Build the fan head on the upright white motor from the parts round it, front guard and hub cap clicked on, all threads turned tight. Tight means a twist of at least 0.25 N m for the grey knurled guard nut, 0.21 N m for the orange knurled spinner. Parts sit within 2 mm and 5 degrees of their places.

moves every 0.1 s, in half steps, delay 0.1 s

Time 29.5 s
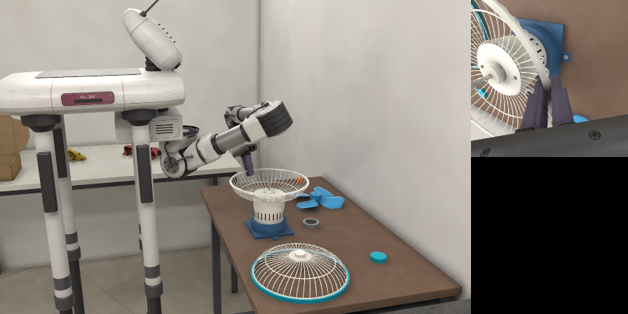C517 R512638645523588458455548576011e527573585

R500498500
hold
hold
hold
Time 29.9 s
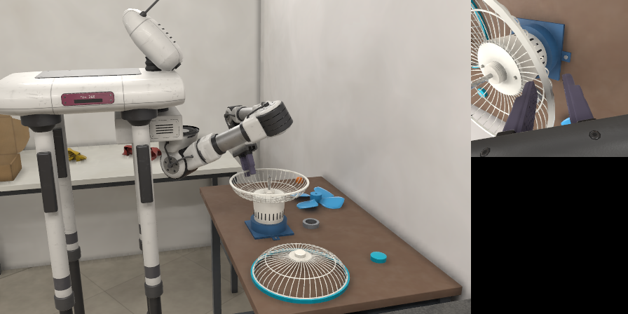C517 R512637645523588458455548575032e527573585

R494480510
R492458518500502500540
R506446518502508498540
R528450508508522494540
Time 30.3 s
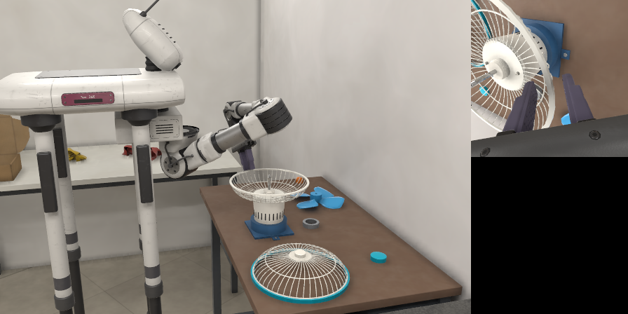C517 R511632647523588458456548576032e527571587

R554460496516550486540
R572468485524576478540e462478446
R578478481526592476535e472498444
R574484479526598476500e484516450
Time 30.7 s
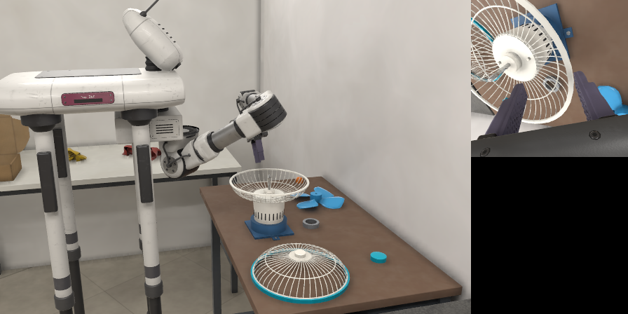C517 R522624646516591462495540592065e522567580

R572492479522600480500
R572494477520600480500
R572498477516600482500e492514472
R572500477514600484500e500522476
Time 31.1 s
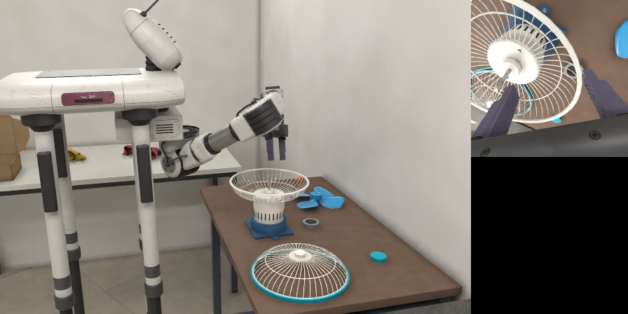C517 R537622642505595469562522576078e518568571

R572506475510602488500
R570506475508604488500
R568508474504604490500e506518492
R570512473502602492500e514528496
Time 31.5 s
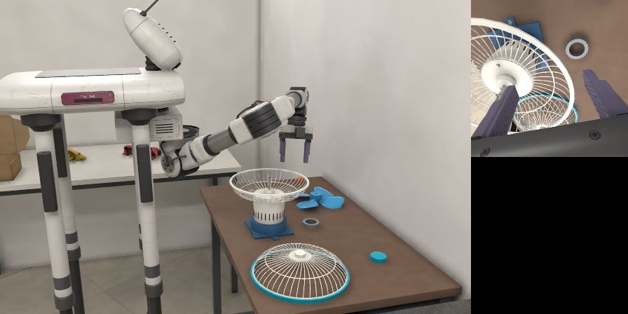C517 R550623638494597476596512525078e517570568

R570520473498602496500
R566524472496604498500
R560530474492604500500
R558538472488602500500
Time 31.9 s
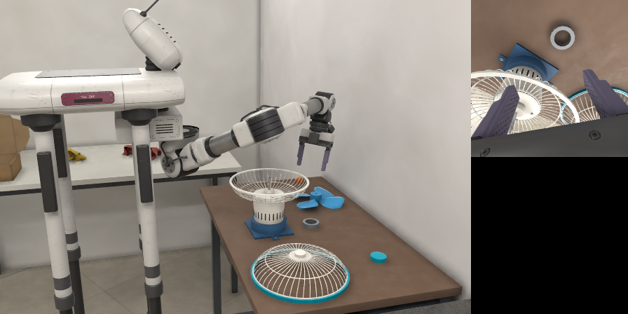C517 R565627631481597486583508446078e520574568

R550550474486600502500
R536564476486592504500
R512586480488572504500
R492606484490548504500
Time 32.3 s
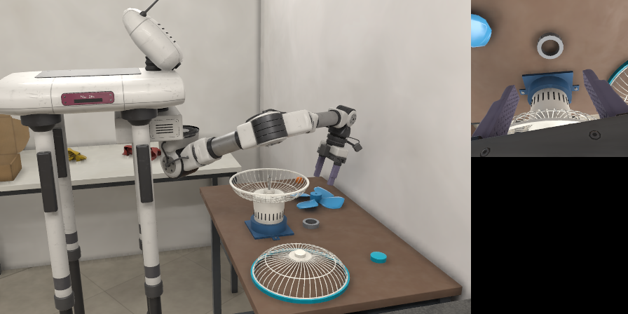C517 R574638626471595493531502405078e523577571

R474618488496524502500
R466616494
R468594496
R476564498
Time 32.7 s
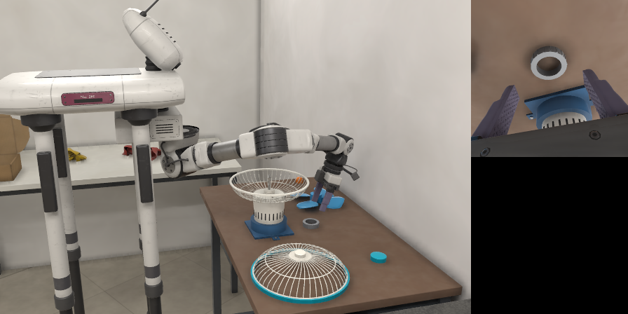C517 R569662624469595495515500401078e524586566

R488532498
R496512500
hold
hold
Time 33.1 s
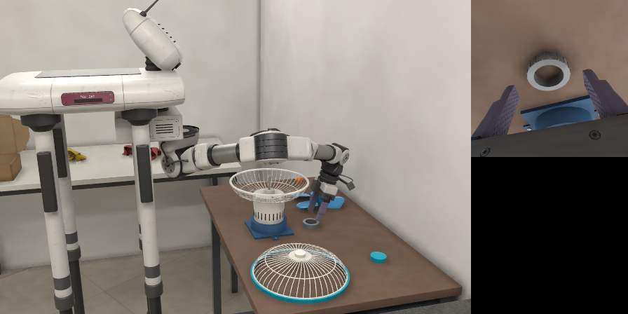C517 R567668624469595495515500401078e524589564

hold
hold
hold
R502498500
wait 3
R494518502
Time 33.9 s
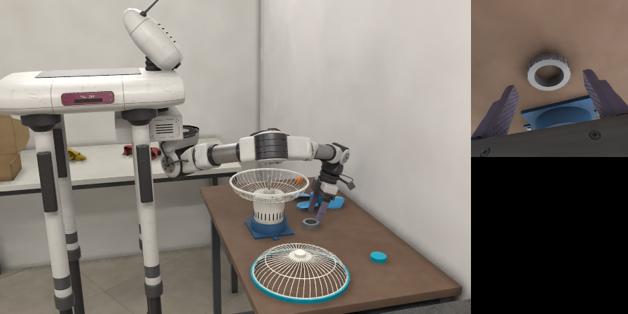C517 R567668624469595495516500401078e524589564

R488534502
R486540500
R488532498
R494518498
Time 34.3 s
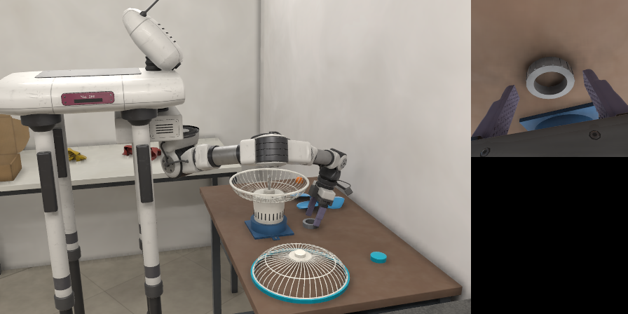C517 R565674624469595495516500401078e524591564

R498506500
hold
R500500500498500500460
R500500500498500500460
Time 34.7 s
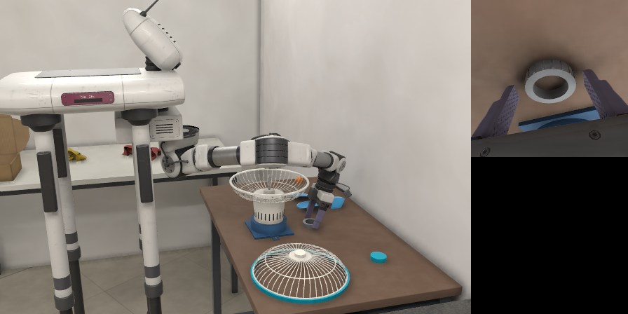C517 R565675624469595495515500401078e524592563

R500500500500500500460
R500500500500500500460
R500500500500500500460
R500500500500500500490
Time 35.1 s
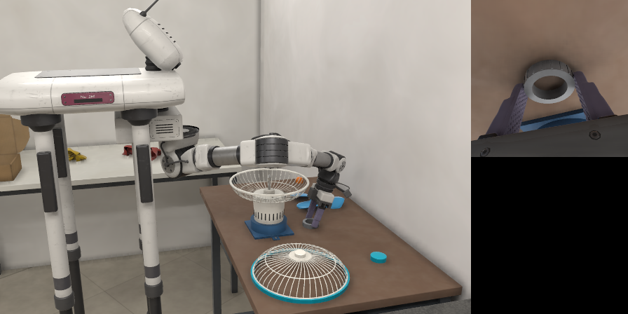C517 R565675624469595494515499401057e524592563

R500500500500500500490
R500500500500500500490
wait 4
R506478500
R516452502
R528420504
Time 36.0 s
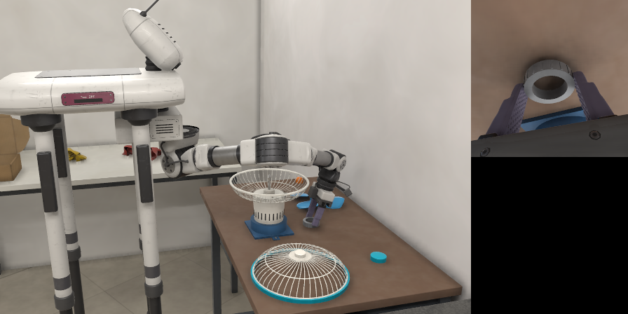C517 R566672624469595494516499401056e524592564

R534400506
R538384506500496500500
R538380504502486498500
R530380502504462494500
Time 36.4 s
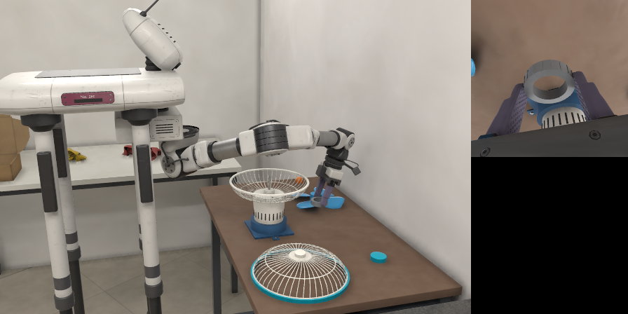C517 R572655625469595494516499401056e524584567

R512384500506440490500
R482394496506426490500
R452406492506420490500e464476466
R422424487502414492500e454484450
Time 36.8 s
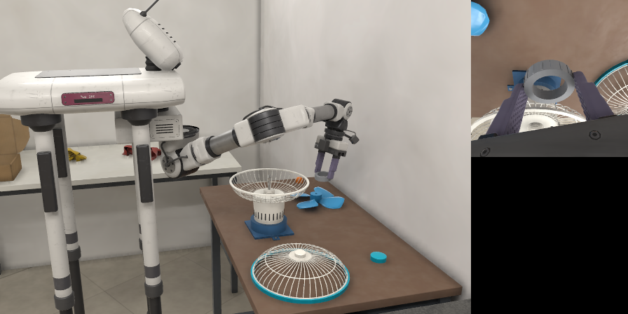C517 R573629625480597487557501418056e521574569

R400440483500410494500e446484444
R386458483494408498500
R378474483492408500500
R376496481488410504500
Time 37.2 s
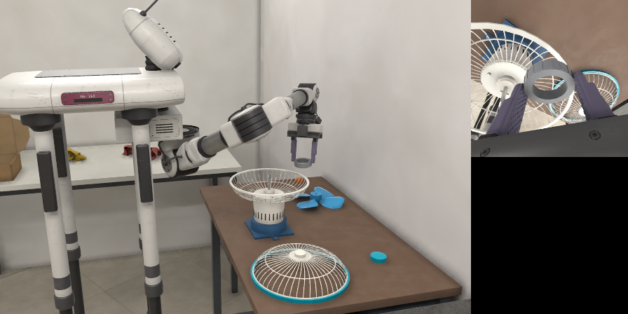C517 R552617622496597477595497468056e510571558

R382510481486416504500e452506456
R402526485488436504500e462506468
R424540489492460504500e476510478
R456560496496482504500
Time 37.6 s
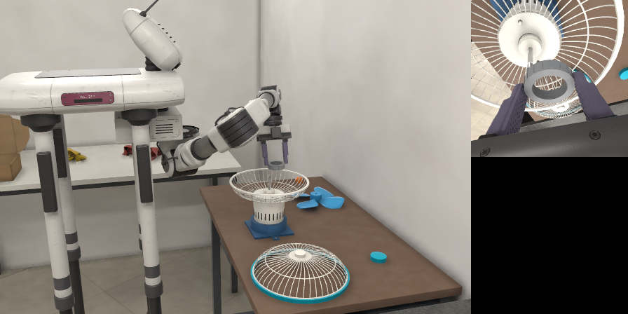C517 R530620618509595470598497520056e500571549

R482570498
R498566500
R500552502
R498530502
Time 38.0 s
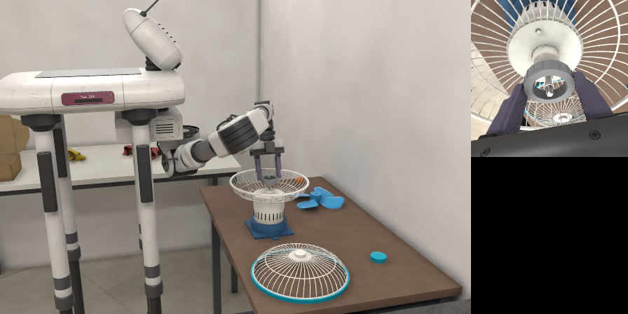C517 R527633618509595469597499525056e501576547

hold
hold
hold
R502506500500500502500
R502514500
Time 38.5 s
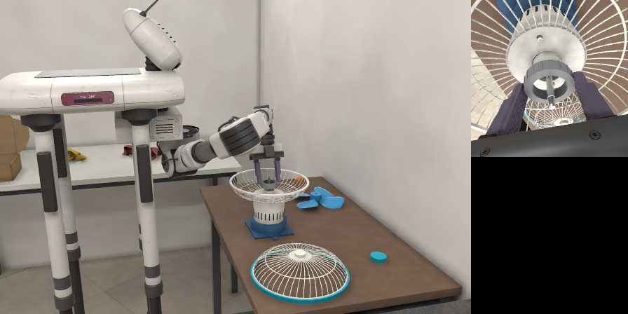C517 R527635618509595469597499525056e501577547

R500518500
R500518500
R500516500
R500514502
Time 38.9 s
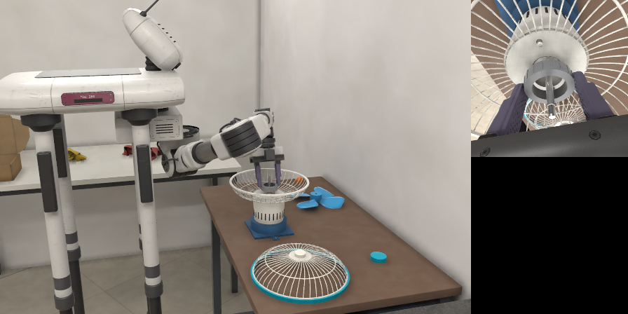C517 R527638618508595469597500525056e502578547

hold
hold
hold
R500502498500548500500
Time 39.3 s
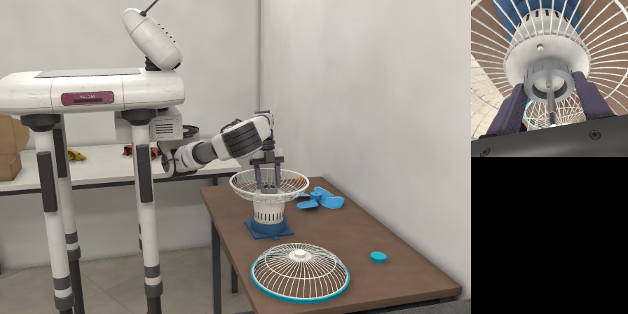C517 R527640618508595469597499525056e503579547

R500502498500596500500
R500502498500622500500e506490510
R500502498500624500500e502506498
R500502498500624500500e490504490
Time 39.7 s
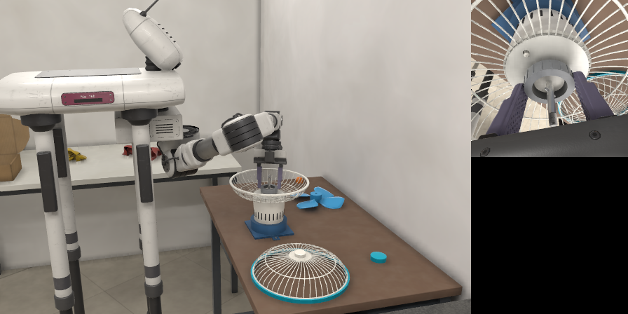C517 R527640618492595469596499473056e504576550

R500502498500616500510e486520480
R500502498500576500500
hold
R500502498500506500500
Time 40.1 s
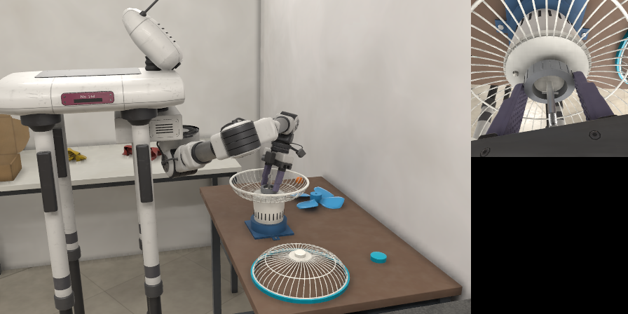C517 R527640618474595483552499415056e502579546

hold
hold
hold
hold
R500500500502452498500
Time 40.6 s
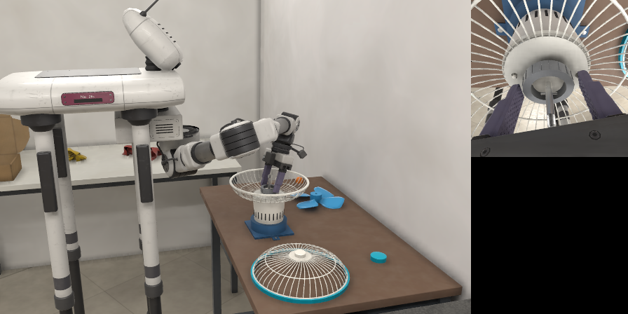C517 R527640618473595484549499413066e501579546

R500500500506404494500
R500502502508378492500
R500500500510378494500e496520488
R500500500512378498500e484520480
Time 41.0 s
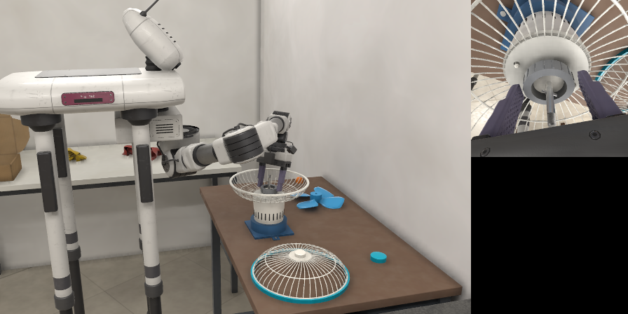C517 R527641618487596476587499450066e504583546

R500500500512378500500e468508476
R500502500512378502500e466526470
R500500500510378504500e462528466
R500500500510378506500e464538468
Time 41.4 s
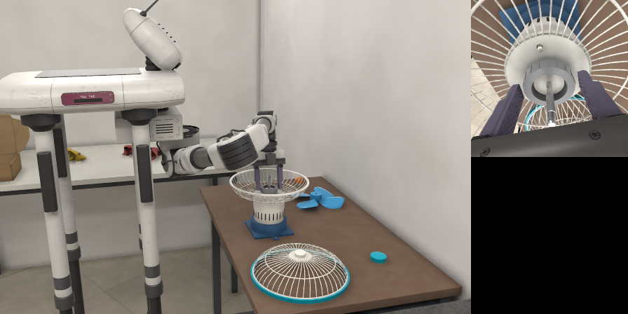C517 R527641618507598482594500534066e499587541

R500500500508378508500
R502500500506378510500
R500502500502378510500e488544484
R500502500500378510500e490520492
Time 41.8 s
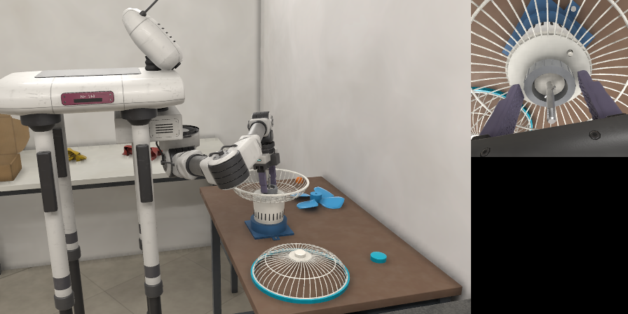C517 R527641618511599496536500593066e494598535

R500500500498378512500e494498496
R500500502496376512500e512510504
R500500500494384510460
R500500500496424506460
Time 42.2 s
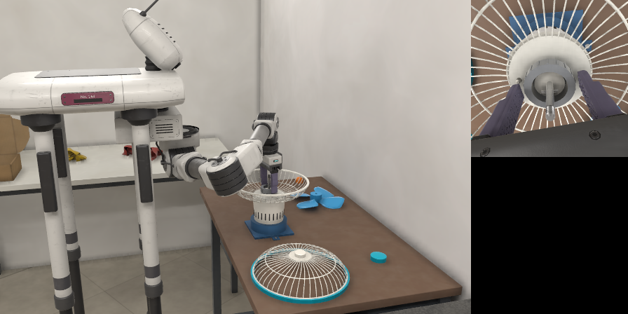C517 R527641618503600501453500588066e493600534

R500500500498470502460
hold
hold
R500500500500500500490
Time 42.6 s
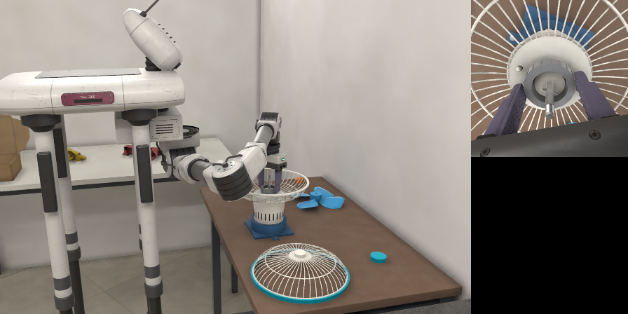C517 R527641618500600500426500568059e496604535

R500500500500500500490
R500500500500500500490
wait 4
R500500500500550500500
R500500500500600500500e480454496
R500500500500626500500
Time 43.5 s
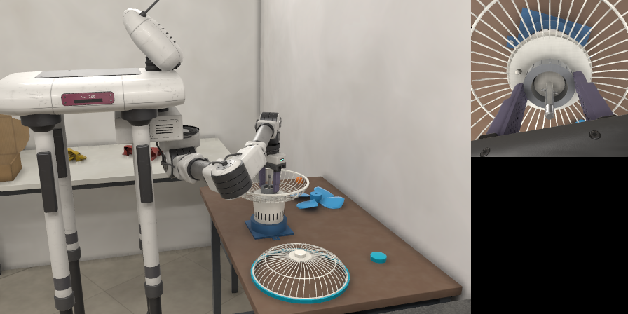C517 R527641618500600500443500582056e496602535

R500500500500626500500
R500500500502628500500e472440502
R500500500502628500500
R500500500502628500500
